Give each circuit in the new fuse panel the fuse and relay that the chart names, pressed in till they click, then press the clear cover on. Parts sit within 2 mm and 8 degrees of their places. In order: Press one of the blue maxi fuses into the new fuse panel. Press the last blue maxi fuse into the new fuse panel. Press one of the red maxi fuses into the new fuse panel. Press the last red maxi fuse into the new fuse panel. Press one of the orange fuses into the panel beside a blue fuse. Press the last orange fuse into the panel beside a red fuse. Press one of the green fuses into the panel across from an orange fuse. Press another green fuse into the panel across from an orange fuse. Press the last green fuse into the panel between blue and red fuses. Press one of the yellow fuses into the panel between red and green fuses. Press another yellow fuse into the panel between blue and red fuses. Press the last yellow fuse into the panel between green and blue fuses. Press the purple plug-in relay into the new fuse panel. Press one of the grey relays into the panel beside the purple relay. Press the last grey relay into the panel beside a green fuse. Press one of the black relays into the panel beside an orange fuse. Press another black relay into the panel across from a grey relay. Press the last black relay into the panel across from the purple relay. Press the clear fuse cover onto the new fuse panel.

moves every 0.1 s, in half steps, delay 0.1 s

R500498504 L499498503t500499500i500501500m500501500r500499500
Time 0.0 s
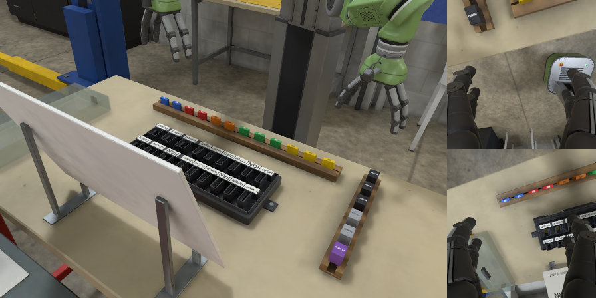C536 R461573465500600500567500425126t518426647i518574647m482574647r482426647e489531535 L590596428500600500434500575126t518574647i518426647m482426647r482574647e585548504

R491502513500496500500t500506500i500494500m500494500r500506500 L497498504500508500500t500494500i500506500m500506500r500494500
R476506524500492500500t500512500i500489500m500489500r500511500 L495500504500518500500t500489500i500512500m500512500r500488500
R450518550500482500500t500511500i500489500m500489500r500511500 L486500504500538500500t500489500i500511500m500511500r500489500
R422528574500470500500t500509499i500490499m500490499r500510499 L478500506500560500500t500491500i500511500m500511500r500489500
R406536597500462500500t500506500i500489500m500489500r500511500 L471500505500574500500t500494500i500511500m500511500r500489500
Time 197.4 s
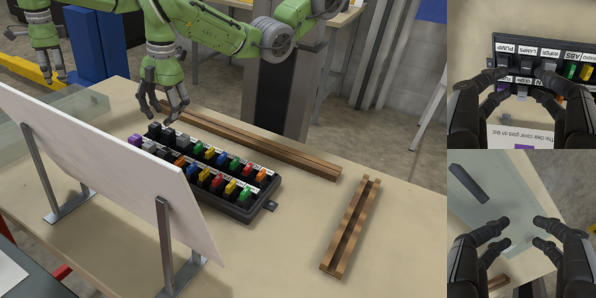C536 R381599470501600501458500591032t518476646i518524646m482524646r482476646e445550511 L467598422495600502589505455035t518525646i518474647m482477646r482523647e531564460

R485496436498454501500 L625500458501468497500
R484498437497454502500 L622502458501468497500m500499500
R484504437497456502500 L621500459501468497500
R485510443498460501500 L622500458501468497500
R491516456498470501500 L622500458501468497500
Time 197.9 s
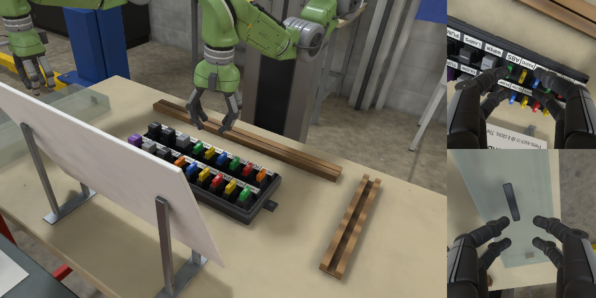C536 R377600453501600501426500567032t518476646i518524646m482524646r482476646e437542500 L498597411495600501598506481033t518525647i518475647m482476646r482525647e550564463

R494518473497480502500 L623502459501468497500
R497518488497490502500 L623502459501468497500
R502514499 L623500459501468497500
L622500458501468497500
L622500458499468498500
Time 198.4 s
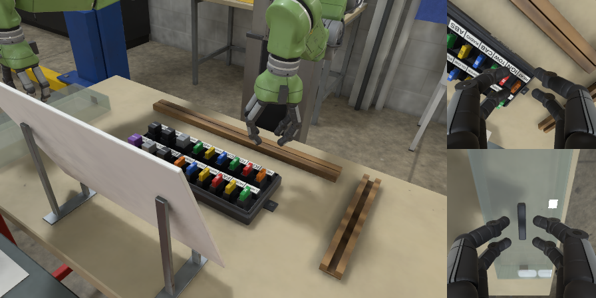C536 R375604446501600500416501554032t518476646i518524646m482524646r482476646e434539496 L531597399495600500599505512033t518525647i518475647m482475646r482525647e564563465

L623502459499468498500
L622502460501468497500
L622500458502468499500
R501498502 L621500459499468498500
L619500460499470498500
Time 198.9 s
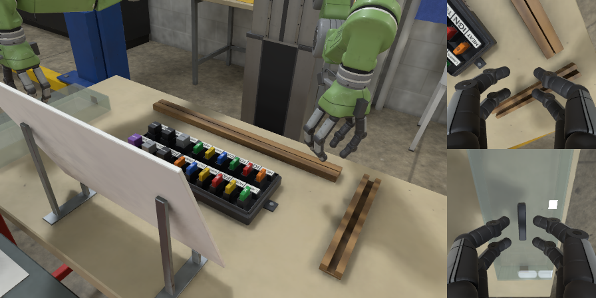C536 R375604446501600500416501554032t518476646i518524646m482524646r482476646e435539496 L559597389495600500593505537033t518525647i518475647m482475646r482525647e570563461

L611500465499472498500
L585498474499478498500
L556500483499486498500
L526498493499492498500
L509498499
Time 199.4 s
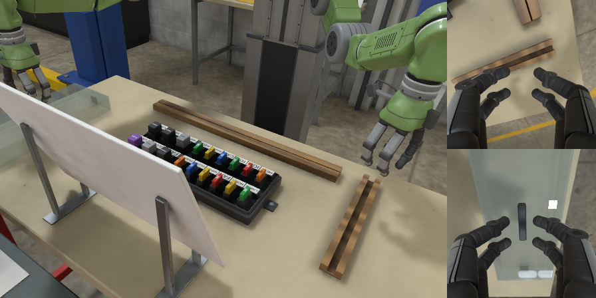C536 R375604446501600500416501554032t518476646i518524646m482524646r482476646e434539496 L582597381495600498583505555033t518525647i518475647m482475646r482525647e577563454

Le496458509
hold
hold
hold
hold
L499500503
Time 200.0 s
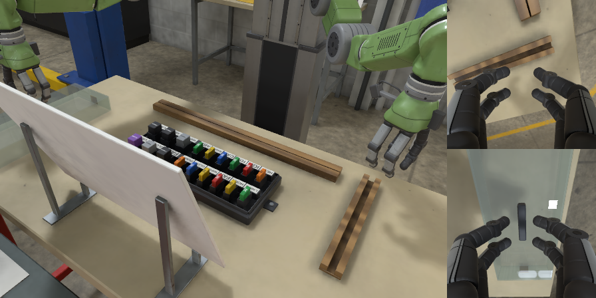C536 R375604446501600500416501554032t518476646i518524646m482524646r482476646e434539496 L583597381496600498582505557033t518525647i518475647m482475646r482525647e577563453

hold
hold
hold
R501510502
R499522503501498502500
R499530503
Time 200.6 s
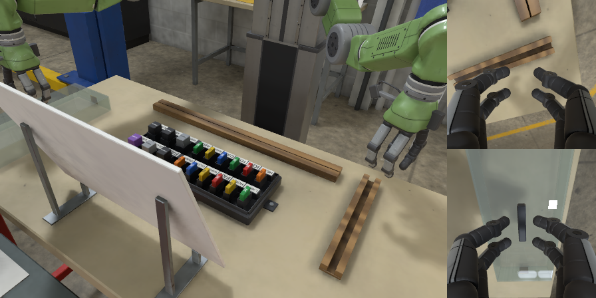C536 R374607446500600500416500554032t518476646i518524646m482524646r482476646e434540495 L583597381496600498582505557033t518525647i518475647m482475646r482525647e577563453

R501528502500500500500t500502500i500498500m500498500r500502500
R503524501t500504500i500496500m500496500r500504500
R501516502t500504500i500496500m500496500r500504500
R502508503t500504500i500496500m500496500r500504500
Rt500504500i500496500m500496500r500504500
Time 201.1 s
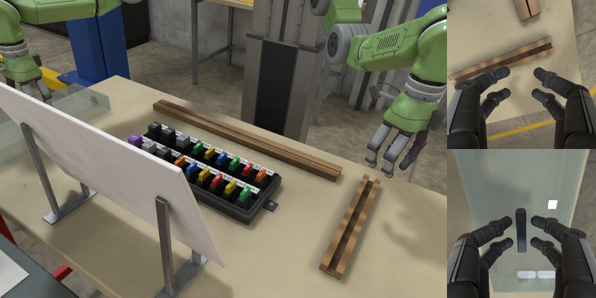C536 R374612446500600500416500554024t518481646i518520646m482520646r482480646e434541495 L583597381496600498582505557033t518525647i518475647m482475646r482525647e577563453

Rt500504500i500496500m500496500r500504500
Rt500504500i500496500m500496500r500504500
Rt500504500i500496500m500496500r500504500
Rt500504500i500496500m500496500r500504500
Rt500502500i500496500m500496500r500504500
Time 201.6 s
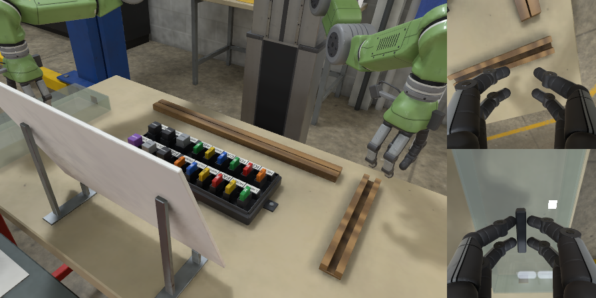C536 R374612446500600500416500554013t518486647i518515646m482515646r482485646e434541495 L583597381496600498582505557033t518525647i518475647m482475646r482525647e577563453

Rt500499500i500496500m500496500r500504500
Rt500501500i500499500m500499500r500501500
Rt500514494i500483492m500483492r500517492
R502490503t500526486i500467480m500467480r500533480
R501478502t500532480i500458470m500458470r500542469
R501460502r500541471
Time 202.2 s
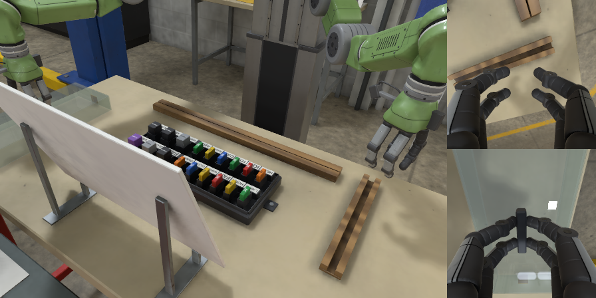C536 R374612446500600500416500554008t518489646i518512646m482512646r482488645e434541495 L583597381496600498582505557033t518525647i518475647m482475646r482525647e577563453

R504446502
R521436503500506500500t500529482
R543432504500512500500
R576436504500524500500
R604444503502534499500
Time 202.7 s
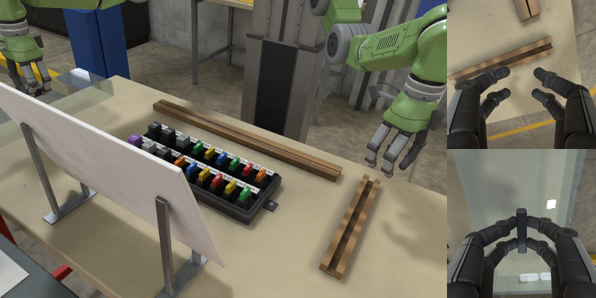C536 R382596447500600499421500561007t518489645i518512646m482512645r482489645e441542498 L583597381496600498582505557033t518525647i518475647m482475646r482525647e577563453

R620456499502540499500
R625470496502540499500
R625484492501542497500
R622494486501542497500
R617498482502542496500e556514507
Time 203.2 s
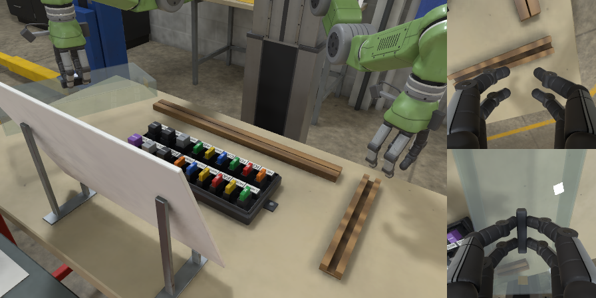C536 R410590445499600499444500583007t518489645i518512646m482512645r482489645e457548503 L583597381496600498582505557033t518525647i518475647m482475646r482525647e577563453

R614500477502544496500e554502506 Le499502498
R610498475501544497500e550496504 Le499504498
R609500471501542497500e545496500 Le501506497
R606498466502542499500e540494491 Le501506497
R603498461502542499500e535496485
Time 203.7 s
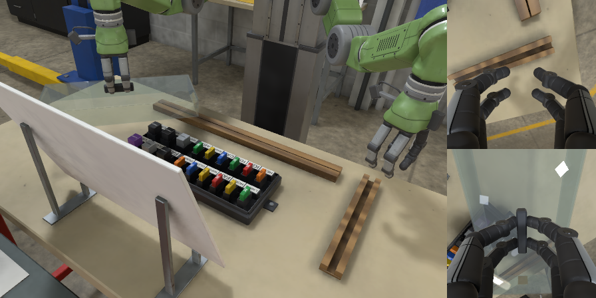C536 R441590437500600500482500598007t518489645i518512646m482512645r482489645e473549505 L583597381496600498582505557033t518525647i518475647m482475646r482525647e577564453

R598498457499542498500e531502478 L499498503
R593498453499542498500e529502472
R591496449499542498500e527496464
R589496446499542498500e527494457
R586496441499542498500
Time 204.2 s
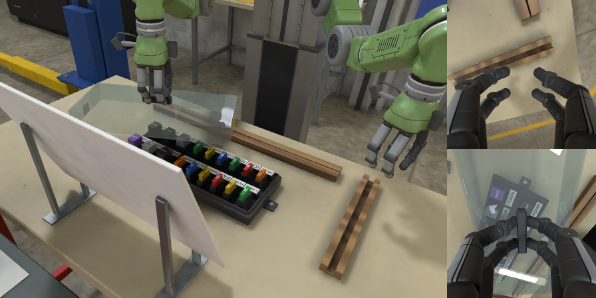C536 R463590426500600500516500599007t518489645i518512646m482512645r482489645e479549499 L583597381496600498582505557033t518525647i518475647m482475646r482525647e577564453

R583496437500542500500
R579494433497540499500
R571498436497536499500
R552504451497528499500
R532514468497520499500
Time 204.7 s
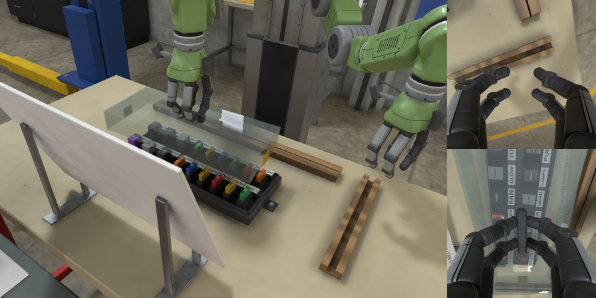C536 R485591408499600501551499586007t518489645i518512646m482512645r482489645e487547482 L583597380496600498582505557033t518525647i518475647m482475646r482525647e577564453

R513526487
R502532499
R498528504
R498520504
R497510502i500458470r500539473
